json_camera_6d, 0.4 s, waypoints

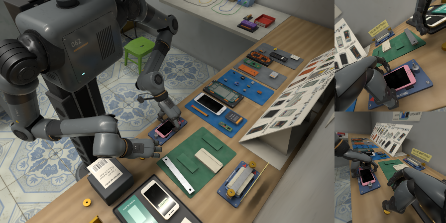R -82 137 869, 0 23 97, 100 3 -1, 43, tips 17 17 123, 26 77 124, 6 77 124, -15 77 121. L 7 66 1013, -5 72 69, -82 -43 38, 30, tips 17 -15 109, 27 -78 111, 6 -45 64, -14 -42 57. Base. Camera 819, 2 -66 -75
{"right": {"position": [-0.082, 0.137, 0.869], "rotation": [0.034, -0.973, 0.228, 0.999, 0.033, -0.006], "gripper": 0.043, "thumb": [0.017, 0.017, 0.123], "index": [0.026, 0.077, 0.124], "middle": [0.006, 0.077, 0.124], "ring": [-0.015, 0.077, 0.121]}, "left": {"position": [0.007, 0.066, 1.013], "rotation": [-0.572, 0.547, -0.612, -0.819, -0.426, 0.385], "gripper": 0.030, "thumb": [0.017, -0.015, 0.109], "index": [0.027, -0.078, 0.111], "middle": [0.006, -0.045, 0.064], "ring": [-0.014, -0.042, 0.057]}, "base": [0.000, 0.000, 0.000]}

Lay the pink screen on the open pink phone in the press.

{"right": {"position": [-0.082, 0.137, 0.869], "rotation": [0.034, -0.973, 0.228, 0.999, 0.033, -0.006], "gripper": 0.044, "thumb": [0.017, 0.017, 0.123], "index": [0.026, 0.077, 0.124], "middle": [0.006, 0.078, 0.124], "ring": [-0.016, 0.077, 0.121]}, "left": {"position": [0.007, 0.067, 1.013], "rotation": [-0.572, 0.548, -0.611, -0.819, -0.424, 0.386], "gripper": 0.039, "thumb": [0.017, -0.008, 0.115], "index": [0.027, -0.084, 0.116], "middle": [0.006, -0.044, 0.074], "ring": [-0.013, -0.040, 0.067]}, "base": [0.000, 0.000, 0.000]}
